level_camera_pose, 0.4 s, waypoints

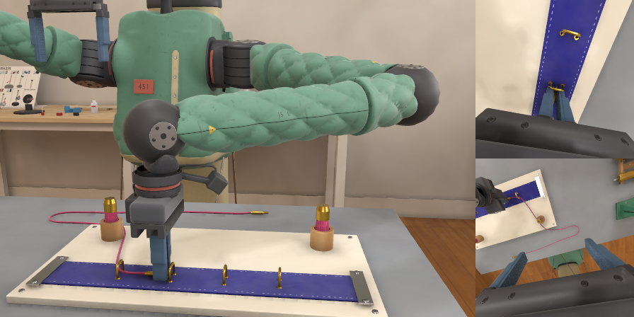R -293 -7 787, 0 100 0, -98 0 18, 110. L -114 306 592, 0 100 0, -12 0 -99, 7. Camera 334, 0 23 97, 100 0 0
R427498447500600500402500518110 L471577398500600500488500401007

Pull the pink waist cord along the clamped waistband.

L471577398500600500488500401020
